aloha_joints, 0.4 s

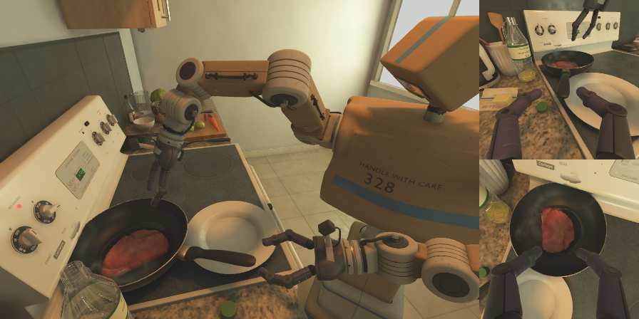R joints 131 -4 102 92 65 16 -64, 447 -550 177, 38 -22 -90, -51 -86 0, 55, tips 0 -36 146, 0 36 147. L joints 98 -5 -115 89 8 -22 -166, 426 -231 129, 35 -91 -24, -93 -36 0, 55, tips 0 36 146, 0 -36 146. Torso joints 471. Camera 723 -106 552, -72 -47 -51, -54 84 -1
[1.715, -0.082, -2.012, 1.549, 0.135, -0.382, -2.905, 0.44, 0.000, 0.036, 0.146, 0.000, -0.036, 0.146, 2.292, -0.070, 1.774, 1.608, 1.142, 0.275, -1.118, 0.44, 0.000, -0.036, 0.146, 0.000, 0.036, 0.147, 0.471]

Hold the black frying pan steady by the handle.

[1.654, -0.196, -2.037, 1.388, 0.147, -0.358, -2.899, 0.44, 0.000, 0.036, 0.146, 0.000, -0.036, 0.147, 2.227, 0.058, 1.820, 1.668, 1.113, 0.008, -1.259, 0.44, 0.000, -0.036, 0.146, 0.000, 0.036, 0.147, 0.473]
